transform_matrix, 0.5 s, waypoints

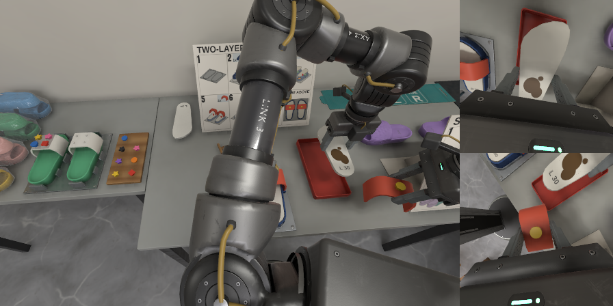R 375 -65 172, 0 34 -94, 100 1 0, 51. L 497 62 135, 0 0 -100, 36 -93 0, 67. Base. Camera 55 253 640, 53 16 -83, 29 -96 0
right matrix: -0.015 1.000 -0.002 0.375 0.939 0.015 0.344 -0.065 0.344 0.003 -0.939 0.172; gripper: 0.051
left matrix: 0.933 0.360 -0.003 0.497 0.360 -0.933 -0.002 0.062 -0.004 0.001 -1.000 0.135; gripper: 0.067
base: 0.000 0.000 0.000

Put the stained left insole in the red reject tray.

right matrix: -0.015 1.000 -0.002 0.374 0.939 0.015 0.344 -0.065 0.344 0.004 -0.939 0.173; gripper: 0.041
left matrix: 0.928 0.374 -0.001 0.499 0.374 -0.928 -0.002 0.064 -0.002 0.001 -1.000 0.084; gripper: 0.057
